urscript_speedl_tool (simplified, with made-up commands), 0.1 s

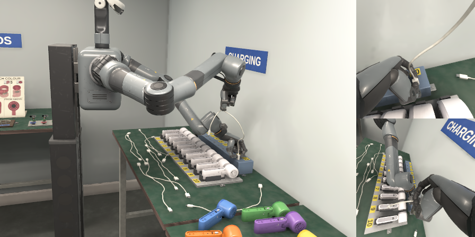R 205 314 1348, -10 100 -2, 22 4 98, 0, tips 17 38 108, 24 50 109, 6 45 63, -14 43 56. L 308 560 1441, 21 91 -35, -87 1 -50, 0, tips 18 -35 107, 25 -53 109, 6 -45 64, -14 -43 56. Base. Camera 627, 1 25 97, 100 -5 0

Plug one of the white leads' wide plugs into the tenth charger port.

right: speedl(in_tool([0.000, 0.000, 0.000, 0.00, 0.00, 0.00]), a=5)
right: rq_move(255)
right: set_thumb([0.000, 0.000, 0.000])
right: set_index([0.000, 0.000, 0.000])
right: set_middle([0.000, 0.000, 0.000])
right: set_ring([0.000, 0.000, 0.000])
left: speedl(in_tool([0.005, 0.001, 0.003, -0.01, 0.01, -0.08]), a=5)
left: rq_move(255)
left: set_thumb([0.000, 0.000, 0.000])
left: set_index([0.000, 0.000, 0.000])
left: set_middle([0.000, 0.000, 0.000])
left: set_ring([0.000, 0.000, 0.000])
set_base([0.000, 0.000, 0.00])
